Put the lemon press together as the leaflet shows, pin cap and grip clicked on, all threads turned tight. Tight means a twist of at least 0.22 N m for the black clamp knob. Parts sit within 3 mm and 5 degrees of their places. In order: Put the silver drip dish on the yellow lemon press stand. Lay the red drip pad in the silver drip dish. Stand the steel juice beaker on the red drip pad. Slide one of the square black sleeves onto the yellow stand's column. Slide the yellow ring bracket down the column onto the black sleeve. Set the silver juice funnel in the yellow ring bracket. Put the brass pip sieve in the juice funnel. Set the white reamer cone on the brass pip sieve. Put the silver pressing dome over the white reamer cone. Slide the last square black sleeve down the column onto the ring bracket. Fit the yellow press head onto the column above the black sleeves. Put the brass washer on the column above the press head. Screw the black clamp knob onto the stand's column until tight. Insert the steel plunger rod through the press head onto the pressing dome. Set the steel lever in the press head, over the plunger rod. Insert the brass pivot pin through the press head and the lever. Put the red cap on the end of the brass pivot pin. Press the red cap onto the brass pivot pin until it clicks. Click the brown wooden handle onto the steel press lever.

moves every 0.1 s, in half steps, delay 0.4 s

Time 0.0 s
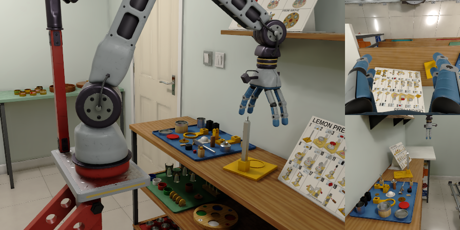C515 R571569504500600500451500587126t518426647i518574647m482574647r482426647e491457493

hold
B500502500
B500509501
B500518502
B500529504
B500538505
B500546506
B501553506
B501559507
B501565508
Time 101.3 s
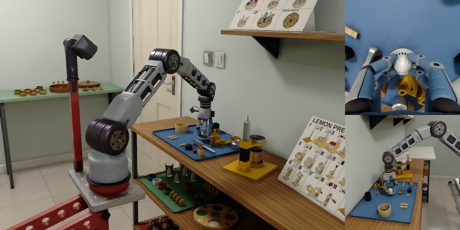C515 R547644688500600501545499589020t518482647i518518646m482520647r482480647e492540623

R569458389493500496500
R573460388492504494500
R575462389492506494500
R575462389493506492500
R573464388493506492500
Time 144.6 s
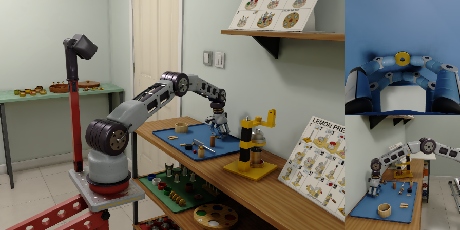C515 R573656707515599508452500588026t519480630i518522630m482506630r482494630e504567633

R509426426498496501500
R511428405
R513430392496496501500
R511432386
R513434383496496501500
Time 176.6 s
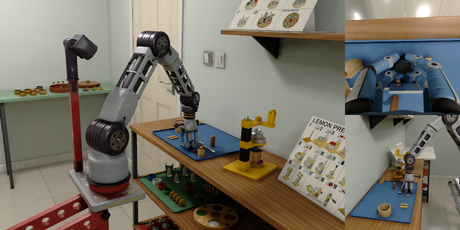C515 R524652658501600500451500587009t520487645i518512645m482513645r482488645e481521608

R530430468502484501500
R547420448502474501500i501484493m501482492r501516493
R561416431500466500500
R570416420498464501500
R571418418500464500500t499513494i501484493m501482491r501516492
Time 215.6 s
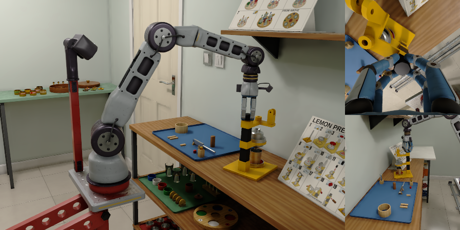C515 R580593589501600499477500403008t519487645i518511645m482513645r482487645e489512569

R498498501500550500500m500484493
R498498501500544500500
hold
hold
hold
R498498501500518500500
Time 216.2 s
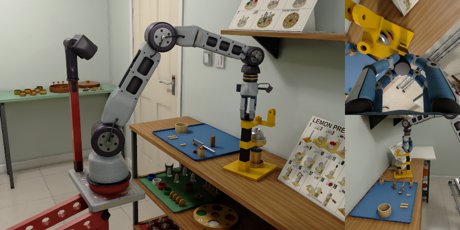C515 R580593589501600499461500408008t519487645i518511645m482513645r482487645e489512569

R498498501500530500500
R498498501500526500500
hold
hold
Ri500489495m500485493r500513494
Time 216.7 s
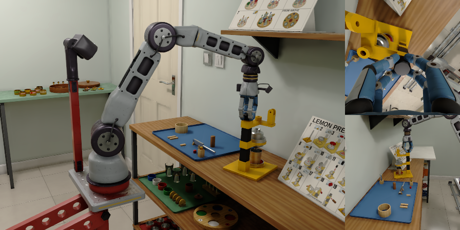C515 R580593589501600499451500413008t519487645i518511645m482513645r482487645e489512569

hold
R498498501500508500500
R498498501500514500500
R498498501500516500500
hold
hold
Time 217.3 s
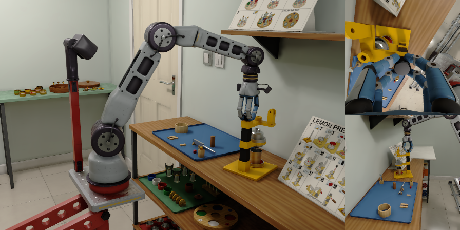C515 R580593589501600499442500418008t519487645i518511645m482513645r482488645e489512569

hold
R500498500500510500500
R500498500500518500500
hold
hold
hold
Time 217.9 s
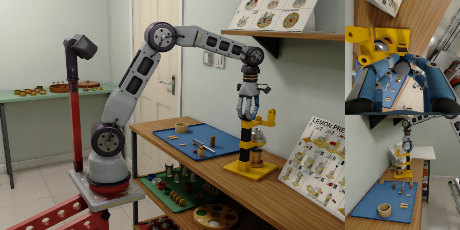C515 R580593589501600499437500423008t519487645i518511645m482513645r482488645e489512569

hold
hold
R498496501
hold
hold
R498496499500512500500
R498496499500518500500
R498496501500516500500t500511495
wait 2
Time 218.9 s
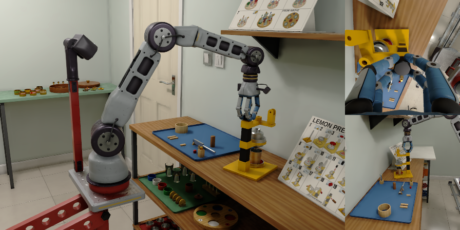C515 R580593589501600499432500427008t518487645i518511645m482513645r482488645e489512569

R500496500501512502500
R499496498501518502500
R498496499500516500500
hold
R498496501t500512494m499483493r499514494
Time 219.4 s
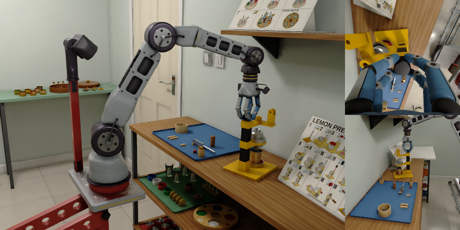C515 R580593589501600499427500432008t519487645i518511645m482513645r482488645e489512569

hold
hold
R498496499502512499500t500513494i499487494m499482492r499515493
R498496499502518499500m499481492r499516493
R500496500500516500500
R500496500
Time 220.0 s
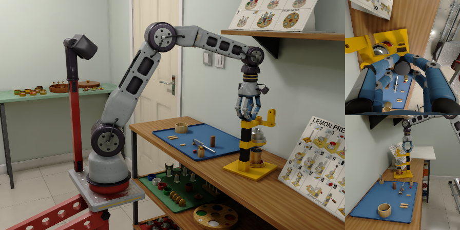C515 R580593589501600499422500437008t519487645i518511645m482513645r482488645e489512569

hold
Ri500488495m500482492r500515493
hold
Rt499512494i500489495m500483492r500514493
hold
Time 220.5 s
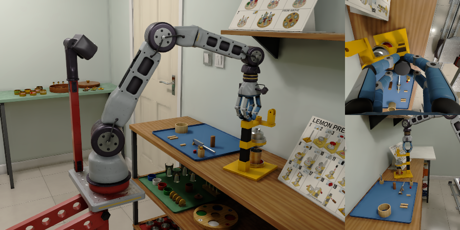C515 R580593589501600499418500443007t519487645i518510645m482513645r482488645e489512569

R498494501t499511495i500490496m500484493r500513494
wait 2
R498494499500512500500
R499494498500518500500
R499494498502516499500
hold
Rt500512495i500491496
Rm500485493
Rr500512494
R498494501500508500500
R498494501500516500500t499511495i500493496m500486494
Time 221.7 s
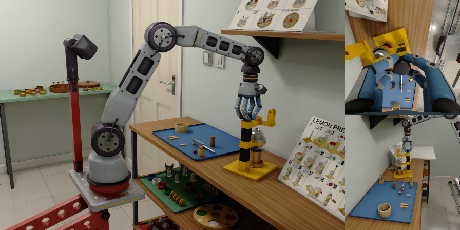C515 R580593589501600499414500448007t519487645i518510645m482513645r482488645e489512569

R500494500500518500500
hold
hold
Ri500491496m500484493
hold
Rt500509496i500493497m500488495r500509496
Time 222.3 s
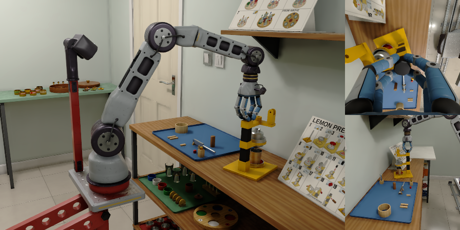C515 R580593589501600499411500454008t519487645i518510645m482514645r482488645e489512569

Rt500503499i500498499m500496499r500503499
Rt500499500i500501500m500501500r500499500
hold
R499496498500500500500i500501500r500499500
R498498499500486500500t500500499m500500499
R498500501500468500500t500498499i500502499m500503499r500498499
R500500500500438500500t500496500i500504499m500505500r500497499
R500500500500410500500t500496500i500504499m500504500
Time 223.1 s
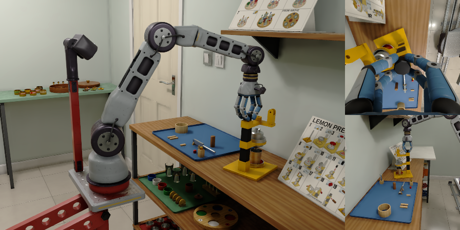C515 R580593589501600499411500455012t519484646i518513646m482516646r482486646e489512569

R500500500501392502500t500499500r500498499
R500500500501388502500t500501500i500501500
R500502500500388500500i500499500
R498500499500390500500t500500501i500502501m500501501r500498501
R500500500500390500500t500498501i500504501
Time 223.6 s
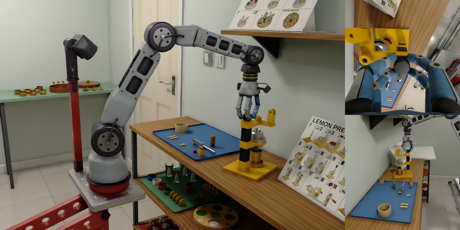C515 R580592589501600499435500424020t519481645i518516645m482519645r482482646e489512569

R502500499500390500500t500497501i500504501m500501501r500498501
R500500500500388500500
R500500500500388500500r500499501
R500500500500388500500i500501501m500501500r500499501
R500500500498396501500
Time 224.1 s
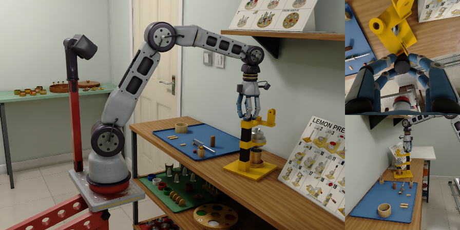C515 R580592589501600499534499406023t519480646i518520646m482521646r482480646e489512569

R500500500498432501500
R500500500500472500500
R500500500
hold
hold
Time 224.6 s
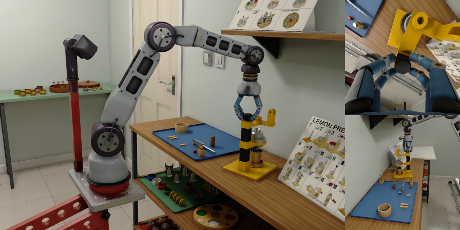C515 R580592589501600499593499464027t519479646i518522647m482522646r482478647e489512569

hold
hold
R500502500
R500504500
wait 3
Rt499503500i500496500m500497500r500504500
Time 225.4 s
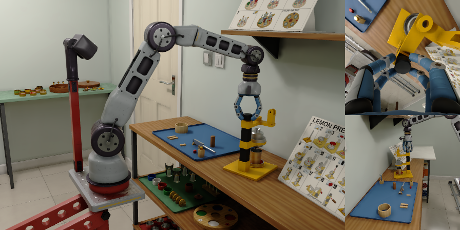C515 R580592589501600499597499475027t519479646i518522647m482522646r482478647e489512569

Rt499504500i500495500m500496500r500505500
R500500500500502500500t500504500i500495500m500496500r500505500
R500500500500504500500t500504500i500495500m500496500r500504500
R500500500500514500500t500501500i500499500m500498500r500501500
R500500500500524500500t500506498i500489496m500490497r500511496
R500500500500528500500t500512495i500481492m500483493r500519492
R500500500500524500500t500510496i500484493m500486494r500514494
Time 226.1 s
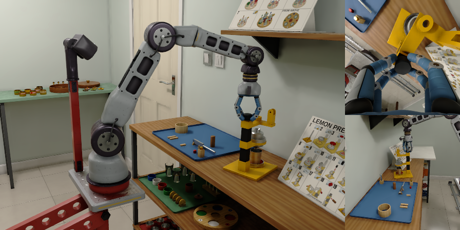C515 R580593589501600499597499475019t518482646i518518647m482519646r482483647e489512569

R500498500500516500500t500510496m500486494r500512495
Rt500511495i500485493m500485493r500512494
Rt500512495i500483492m500483493r500515493
Rt500513494i500481491m500482492r500517492
Rt500514494i500479490m500480491r500518491
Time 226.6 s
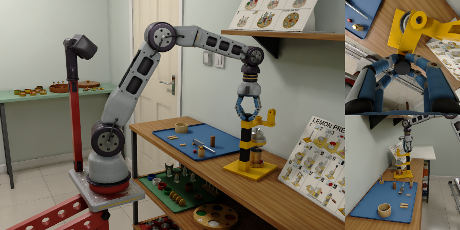C515 R580593589501600499591499459012t518485646i518513646m482514645r482489645e489512569

Ri500480490m500481491
Rt499515494i500479490m500480491r500519491
R500496500
Rt499513495i500480491m500482492r500518492
Rt499512495i500481492m500483493r500516492
Rt499511496i500483493m500485494r500515494
R500496500t499510496i500485493m500487494r500513494
Rt499509496i500487494m500489495r500511495
R500496500500504500500t499507497i500489495m500491496r500509496
R500496500500512500500t499506498i500491496m500492497r500508497
R500496500500514500500m500492497r500507497
hold
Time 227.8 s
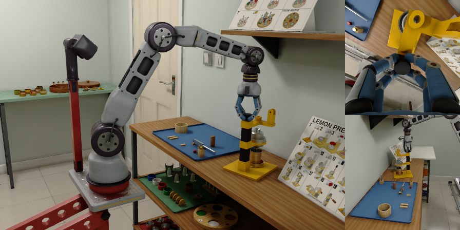C515 R580593589501600499590499456011t519486646i518513646m482513645r482490645e489512569

Rm500492497
Rm500493497r500506497
Rt500506498i500492497
R500496500500504500500
R500496500500510500500
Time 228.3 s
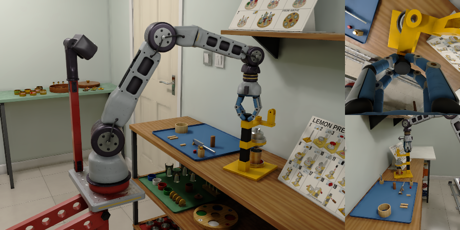C515 R580593589501600499587499451012t519485646i518513646m482514646r482489645e489512569

R500496500500516500500
R500496500500514500500i500493497m500493498
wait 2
R500496500500510500500r500505498
R500496500500518500500m500494498
Ri500494498r500504498
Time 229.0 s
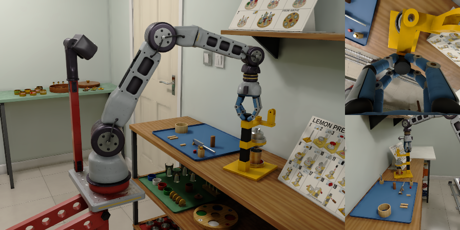C515 R580593589500600499584499445011t519485646i518512646m482514645r482490645e489512569

Rt499505498
Ri500495498r500503499
Rm500495499
Rt500504499
R500496500500508500500i500496498
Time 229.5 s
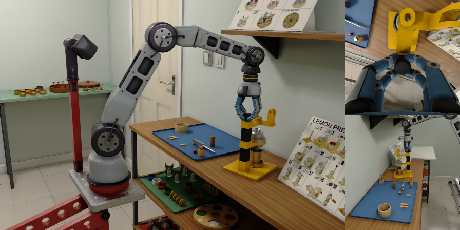C515 R580593589500600499580499440011t519485646i518512646m482514646r482489645e489512569

R500496500500516500500m500496498r500502499
R498496501499516498500i500497499m500497499r500501500
Rt499503499i500499499m500498499r500500499
R499498498500506500500r500499500
R499498498t499502499i500499499m500498499
Rm500498500
Rt500503499
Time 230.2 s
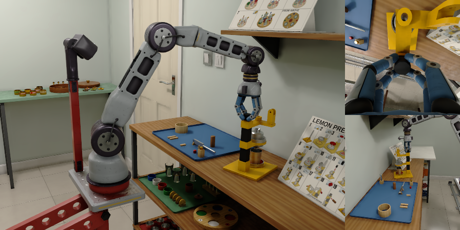C515 R580593589501600499576499435011t519485647i518513646m482515646r482490646e489512569

R500496500500510500500t500504499i500497499m500496499r500501500
R499496498500518500500m500495499
hold
Ri500498499m500497499r500500499
Rt500503499i500499499m500498499r500499500
Ri500500499
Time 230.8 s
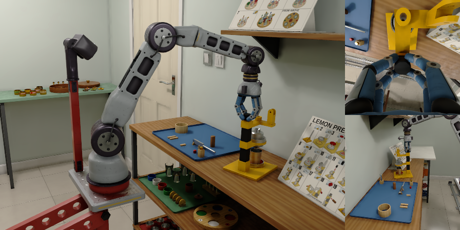C515 R580593589500600499573499432012t519485647i518512646m482515646r482489646e489512569

Rt499502499r500498500
R498498501500508500500m500499500
R500498500500516500500i500501500
R499496498500518500500i500500499
R499496498t500504499i500498499m500496499r500500499
Ri500497499r500501500
Rm500495499
Rm500496499
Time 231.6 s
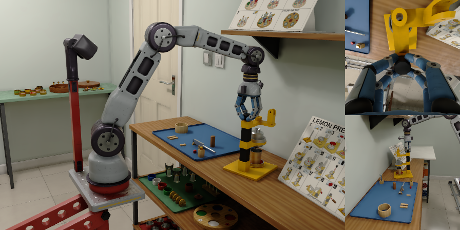C515 R580593589500600499568499427012t519485647i518513646m482515647r482489645e489512569

Rt500503499i500499499m500498499r500499500
R500498500499510498500i500500499
R500498500499518498500t499502499m500499499
hold
Rr500498501
R499496498m500497499r500499500
Rt500504499i500497499m500496499r500501500
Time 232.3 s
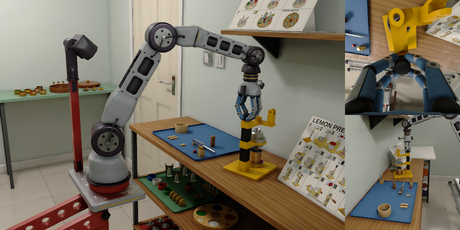C515 R580593589500600499564499423011t519485647i518512646m482514646r482489646e489512569

Rm500495499
R499496498500508500500
R499498498500516500500i500498499m500496499
R500498500500518500500t500503499i500499499m500497499r500500499
Rm500498499r500499500
Rt499502499i500500499
Rm500499500
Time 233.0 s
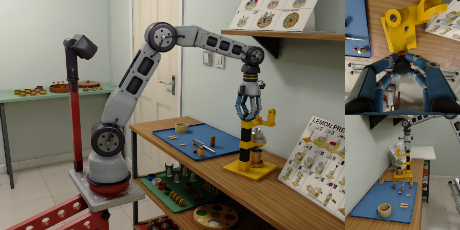C515 R580593589500600499559499419011t519485647i518512646m482514646r482489646e489512569

Ri500501500r500498501
R499496498500506500500t500502500
R499496498502512499500
R499498498501518498500
R500498500499516498500
R500496500
hold
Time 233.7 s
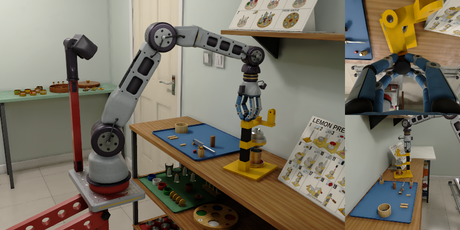C515 R580593589500600499554499416012t519485647i518512646m482515647r482489646e489512569

hold
Rt500500499i500502500m500501500r500495501
Rt500494500i500509500m500507500r500489501
Rt499487500i500516500m500514500r500482501
Rt499486500i500519500m500515500r500480501
Ri500521502m500510500r500477502
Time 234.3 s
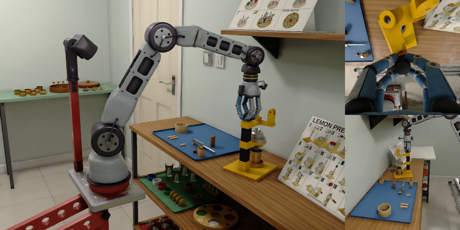C515 R580593589500600499549499413012t519485647i518512646m482515647r482490646e489512569

Ri500510501
Ri500503500r500496500
Ri500499500r500501500
hold
hold
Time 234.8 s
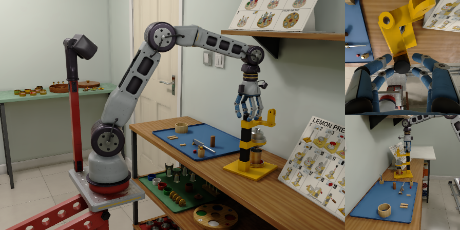C515 R580592589501600499547499412045t518470647i518531647m482530647r482470647e489512569

hold
R500502500
R500504500
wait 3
R500486500
R500474500
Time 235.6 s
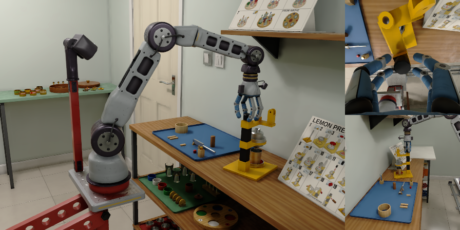C515 R580593589501600499547499412046t518469647i518531647m482531647r482469647e489512569

R500476500
R500490500
hold
hold
R499498502491486499500t500498500i500502500m500502500r500499500
R500494506482470497500
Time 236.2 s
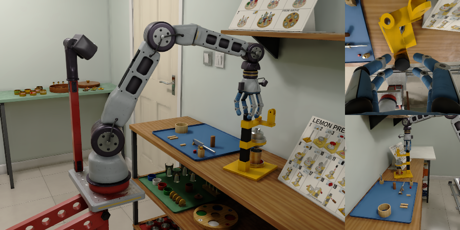C515 R580589589501600499547499412046t518469647i518531647m482531647r482469647e488512569

R500490513474454496500
R501490516469446495500r500499500
R501494525469442495500
R503498530472440496500
R505506536472438498500
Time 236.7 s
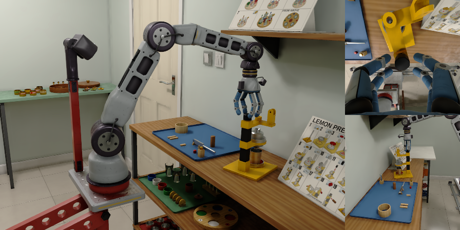C515 R580589589502600494555494417048t518468647i518532647m482532647r482468647e488512570

R506510542473436500500
R509516543475436501500
R512516540475438501500
R515514535473438502500
R517514535473438502500
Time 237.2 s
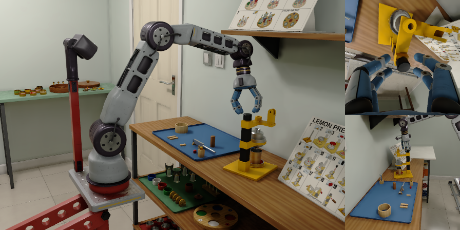C515 R581587594513596474584476452049t518467647i518533647m482532647r482468647e486512577

R516512533471438502500
R516514533471438502500
R517512535470440505500
R518512532468440505500
R517512537466440506500
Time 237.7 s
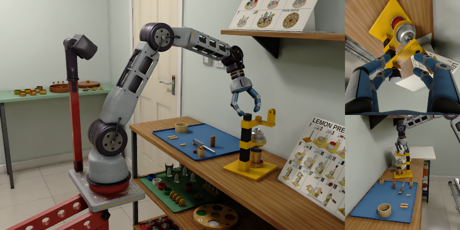C515 R585591605530588464595473515049t518467647i518533647m482532647r482468647e485513583

R515512535466442504500
R514514538464444505500
R513514536462444505500
R512514538461444508500
R510514539461446508500
